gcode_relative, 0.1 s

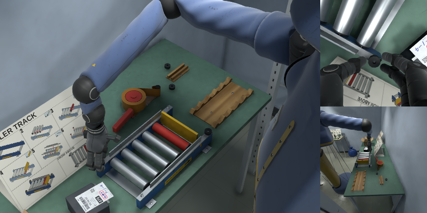R 718 -199 89, 0 -1 -100, 4 100 -1, 34, tips 0 -29 176, 15 28 177, -15 27 178. Base. Camera 296 779 1460, 14 -68 -72, -98 -20 1

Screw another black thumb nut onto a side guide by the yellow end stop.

G91 G1 X-0.2 Y-0.1 Z2.2 A0.0 B0.0 C0.0 S32.9
